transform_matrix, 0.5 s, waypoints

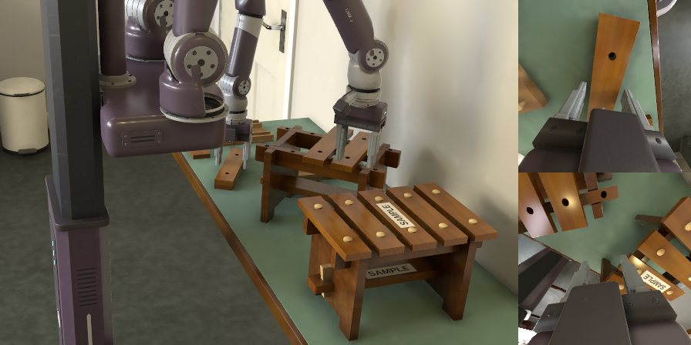R 400 -216 253, 0 1 -100, 72 -70 -1, 56. L 300 286 34, -1 0 -100, -87 50 0, 66. Base. Camera -278 -1428 842, 33 85 -42, 94 -34 5
right matrix: 0.698 0.716 0.000 0.400 0.716 -0.698 0.008 -0.216 0.005 -0.005 -1.000 0.253; gripper: 0.056
left matrix: -0.500 -0.866 -0.006 0.300 -0.866 0.500 -0.003 0.286 0.005 0.004 -1.000 0.034; gripper: 0.066
base: 0.000 0.000 0.000

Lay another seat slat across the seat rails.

right matrix: 0.698 0.716 -0.001 0.400 0.716 -0.698 0.009 -0.216 0.006 -0.007 -1.000 0.254
left matrix: -0.500 -0.866 -0.003 0.301 -0.866 0.500 -0.002 0.286 0.003 0.002 -1.000 0.027
